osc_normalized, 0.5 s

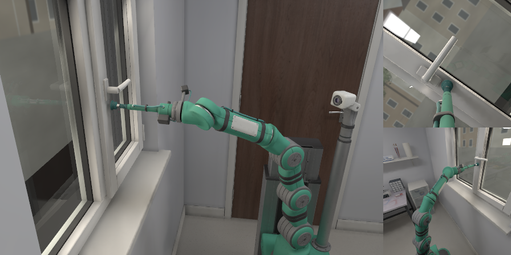R 245 -697 1413, -3 -100 3, -71 0 -71, 40. Camera 1185 -314 1754, -91 -12 -39, -13 99 1

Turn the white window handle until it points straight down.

[-0.246, 0.300, 0.262, -0.134, 0.013, -0.101, -1.00]
